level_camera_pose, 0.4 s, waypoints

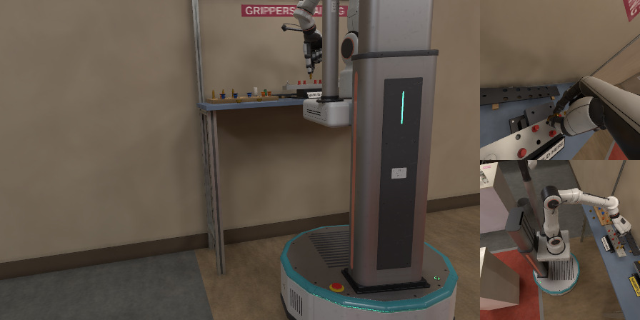R 371 -57 1821, 1 100 3, 58 -3 82, 0, tips 29 53 178, 31 79 176, 8 57 91, -14 53 83, -30 53 78. Base. Camera 934, -1 21 98, 100 5 0
R593486705501600503558497582000t500500500i500500500m500500500r500500500l500500500 B500500500

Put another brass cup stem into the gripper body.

R595489705503600503558496581000t503523492i498483493r499499501l501499501
